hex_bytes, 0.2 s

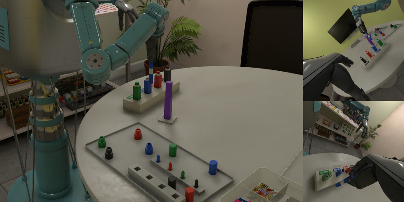R 8 513 1392, 0 100 1, -1 -1 100, 7, tips 15 36 124, 21 58 125, 4 58 125. L -97 513 1802, 19 97 -17, -71 26 66, 96, tips 15 12 123, 21 -106 124, 4 -106 125. Base. Camera 747, 1 45 89, 100 -2 0

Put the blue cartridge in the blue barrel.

832A1880F80280F5F9FFF800800800800800800800800800800800800800800800000800800800800800800800800800800800800
